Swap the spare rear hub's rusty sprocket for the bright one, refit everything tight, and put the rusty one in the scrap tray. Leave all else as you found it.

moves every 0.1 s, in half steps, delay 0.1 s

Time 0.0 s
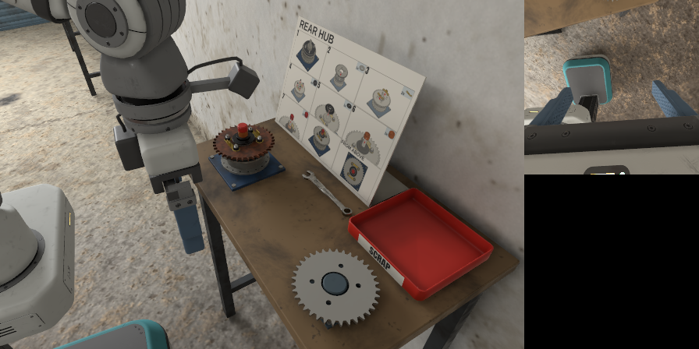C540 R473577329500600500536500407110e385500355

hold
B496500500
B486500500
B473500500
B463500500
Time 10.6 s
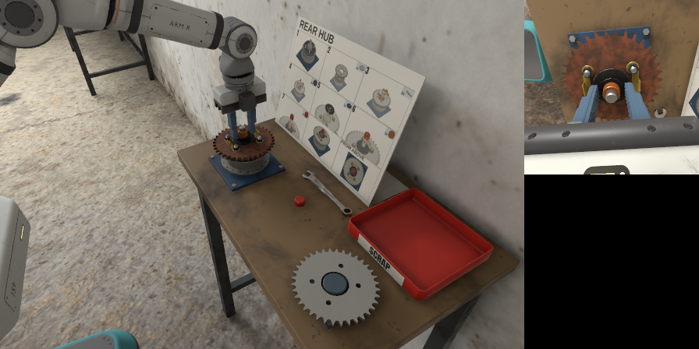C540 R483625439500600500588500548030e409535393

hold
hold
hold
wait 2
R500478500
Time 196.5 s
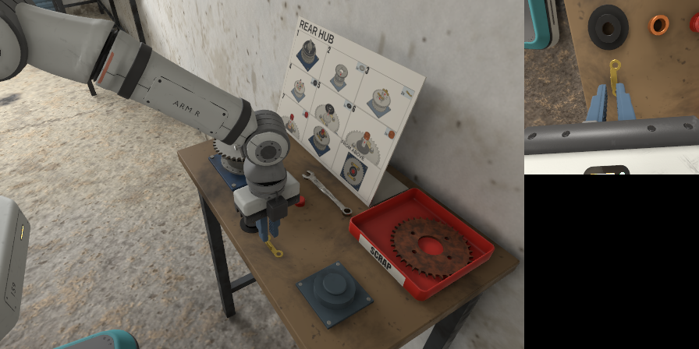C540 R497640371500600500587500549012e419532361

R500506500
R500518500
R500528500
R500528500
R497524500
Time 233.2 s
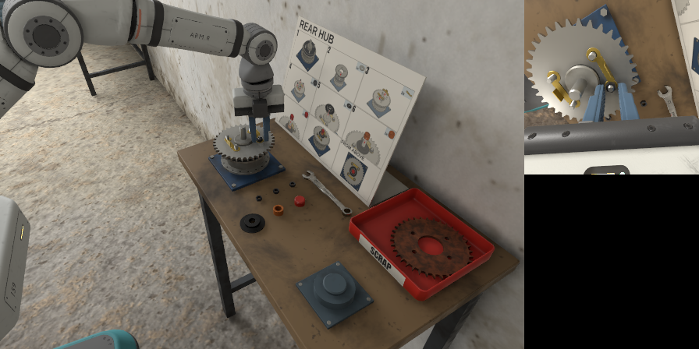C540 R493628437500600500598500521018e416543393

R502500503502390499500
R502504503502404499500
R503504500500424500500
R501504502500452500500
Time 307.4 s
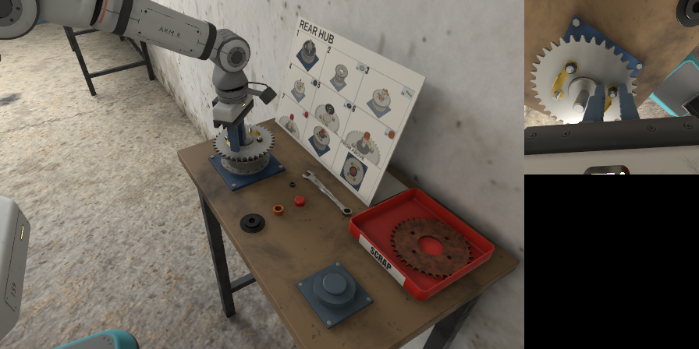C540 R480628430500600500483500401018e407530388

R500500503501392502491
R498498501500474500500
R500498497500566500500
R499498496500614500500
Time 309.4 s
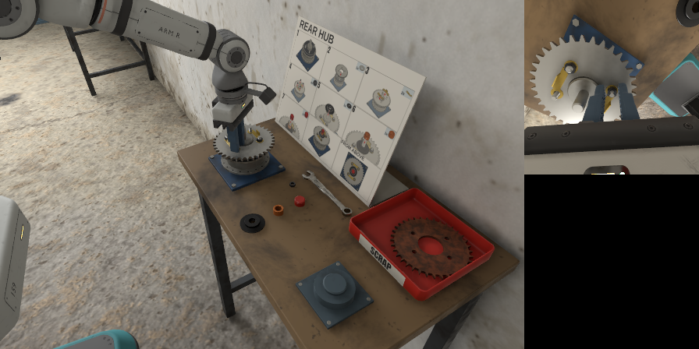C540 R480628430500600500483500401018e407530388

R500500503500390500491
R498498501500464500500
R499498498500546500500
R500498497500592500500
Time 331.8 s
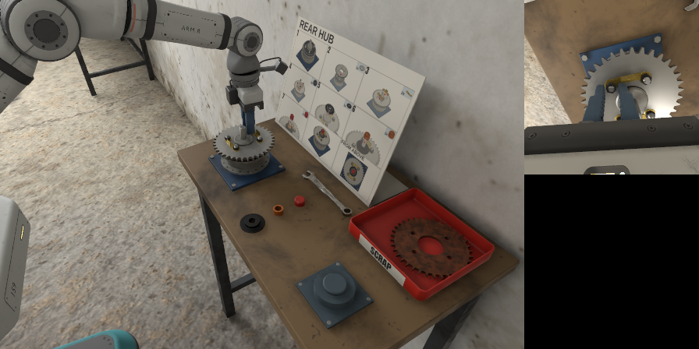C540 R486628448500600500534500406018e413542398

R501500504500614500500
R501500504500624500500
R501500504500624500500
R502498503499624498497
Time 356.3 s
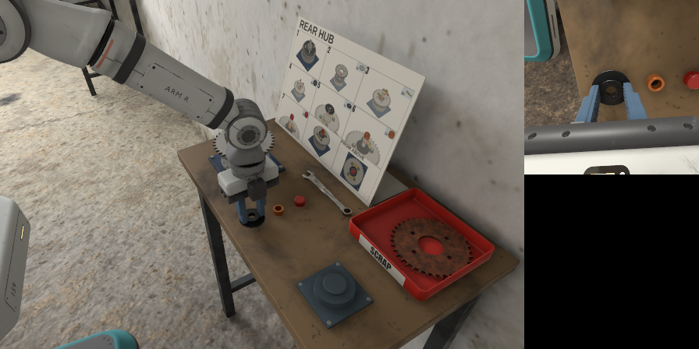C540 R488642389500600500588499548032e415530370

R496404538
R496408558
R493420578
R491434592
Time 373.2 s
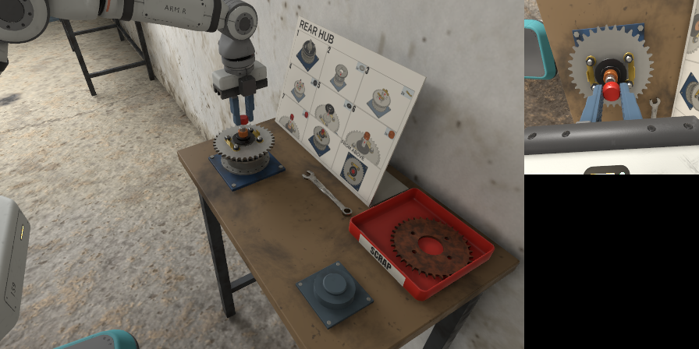C540 R483617439500600500588500548023e408533392

R498506501500502500500
hold
hold
R499504498
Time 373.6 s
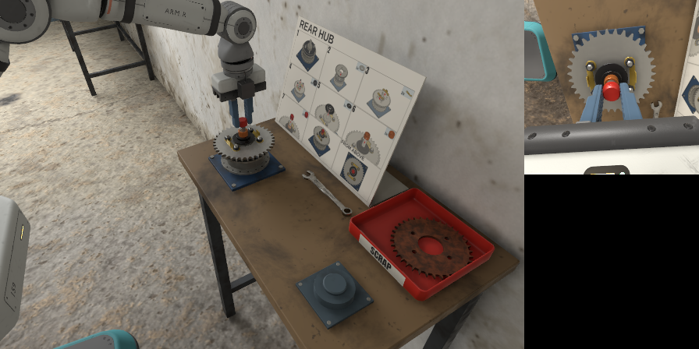C540 R483618440500600500588500547023e408533392

R499508498
R499512498
R500516500
R500516500
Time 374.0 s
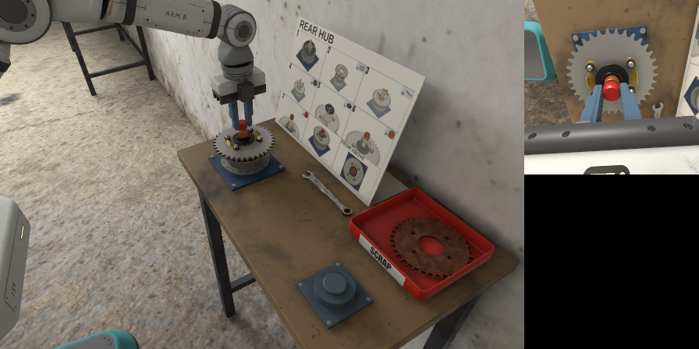C540 R483620439500600500588500547023e408533392

R500516500
R500516500
R500520500
R500524500
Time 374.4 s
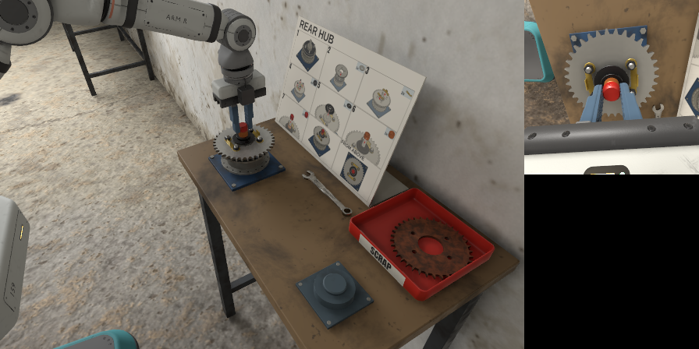C540 R483621439501600500588499547023e409534392

R500528500
hold
hold
hold
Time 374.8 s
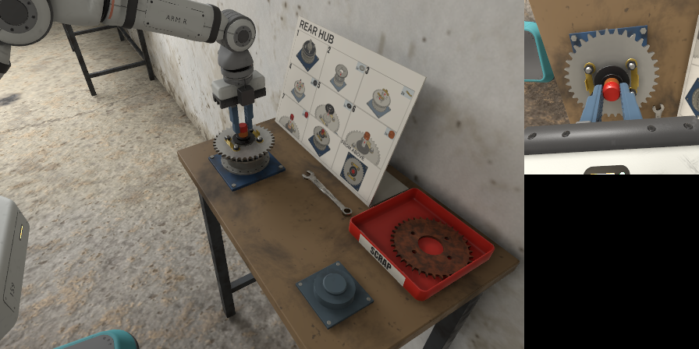C540 R483621439500600500588500548023e409534392

R500518500
R500508500
R500502500
R500496500
R500494500
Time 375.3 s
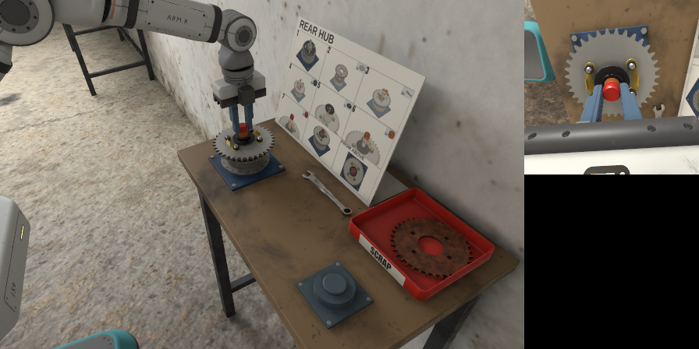C540 R483621439500600500588500548023e409534392

hold
hold
R500496500500500500513
hold
R499482498
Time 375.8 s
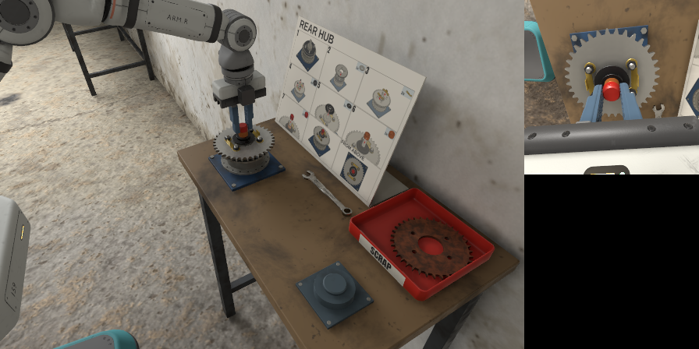C540 R483621439500600500588500548025e409534392

R499466498500500500540
R495440496500500500540
R489420496500500500536
R476412488
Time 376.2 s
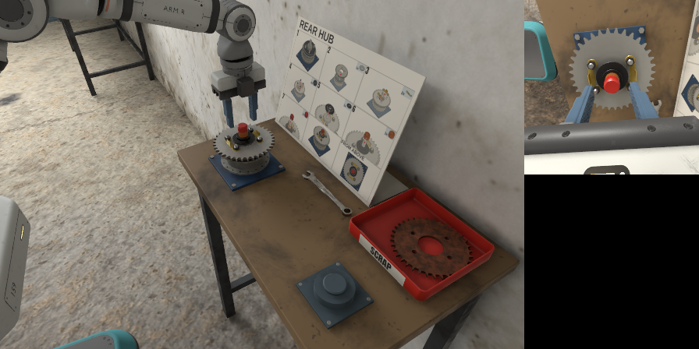C540 R483612439500600500588500548058e406530390

R463416480
R455430476
R455446476
R462464479
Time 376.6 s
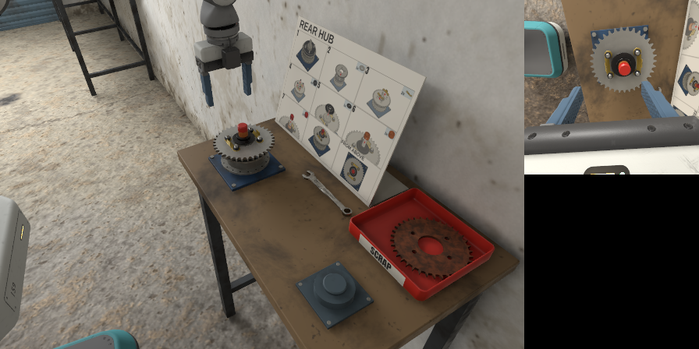C540 R475596435500600500588500548081e397520385

R471474484
R483486490
hold
hold
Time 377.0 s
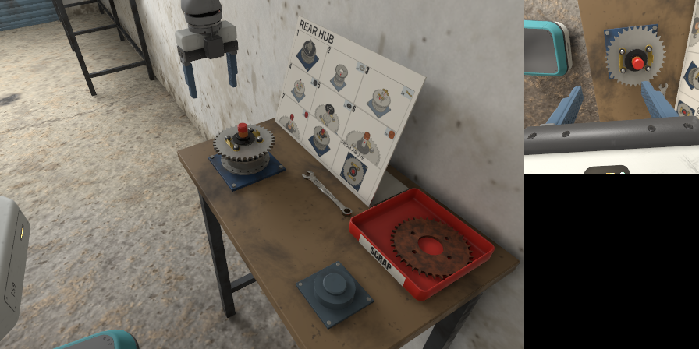C540 R470591432500600500588500548081e393517383

hold
hold
hold
hold
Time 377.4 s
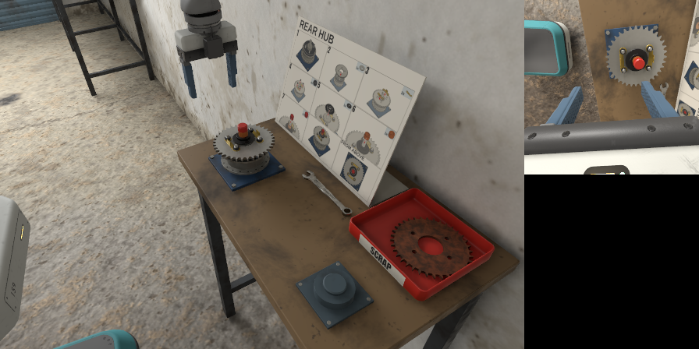C540 R470591432500600500588500548081e393517383

hold
hold
hold
hold
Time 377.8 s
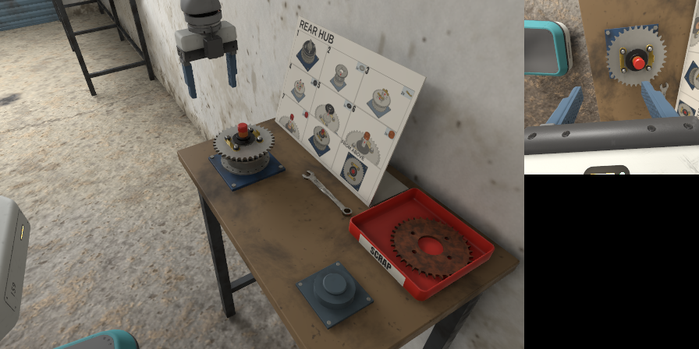C540 R470591432500600500588500548081e393517383

hold
hold
hold
hold
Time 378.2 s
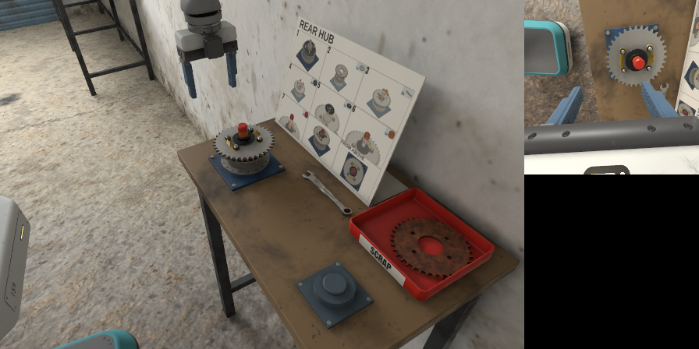C540 R470591432500600500588500548081e393517383

done
